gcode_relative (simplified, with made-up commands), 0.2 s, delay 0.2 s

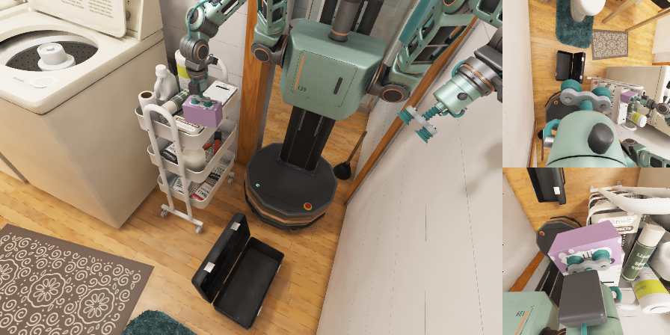R 392 -353 904, 2 8 -100, 14 -99 -8, 0. L 564 222 1186, 33 -41 -85, -19 -91 37, 40. Camera 1037 71 1493, -60 -19 -77, -41 91 9

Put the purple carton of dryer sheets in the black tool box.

T1 G91 G1 X31.7 Y34.3 Z-14.7 A2.2 B-1.4 C4.0 S0.0
T2 G91 G1 X-0.1 Y0.1 Z0.0
